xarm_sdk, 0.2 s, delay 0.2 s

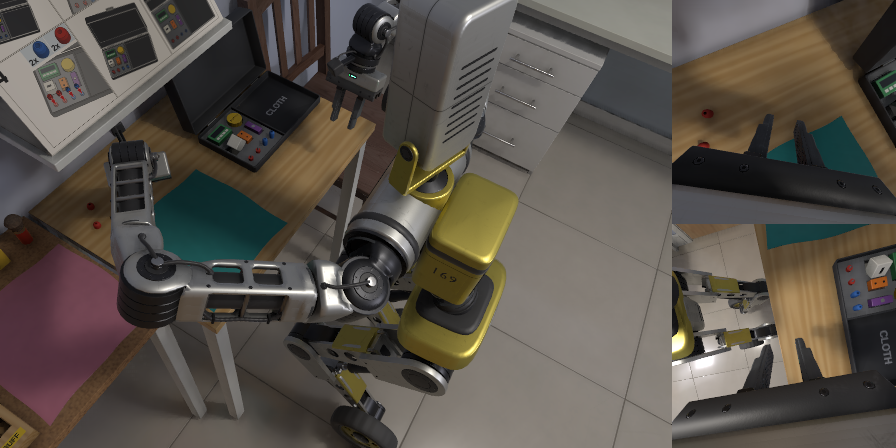R 270 -165 132, 1 34 -94, 100 -2 0, 32. L 563 153 55, 38 -33 -87, -66 -75 0, 30. Base. Camera -42 586 939, 20 -52 -83, -87 -48 9
right.set_servo_cartesian([270.4, -164.7, 131.6, 179.9, -20.1, 89.2])
right.set_gripper_position(247)
left.set_servo_cartesian([562.8, 152.5, 55.0, -180.0, -30.0, -41.2])
left.set_gripper_position(230)
base.move(0.0, 0.0, 0.0)

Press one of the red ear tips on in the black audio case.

right.set_servo_cartesian([270.5, -164.7, 131.5, 179.9, -20.0, 89.2])
left.set_servo_cartesian([626.8, 227.4, 40.5, -179.7, -31.7, -25.0])
base.move(-0.2, 0.0, 0.0)
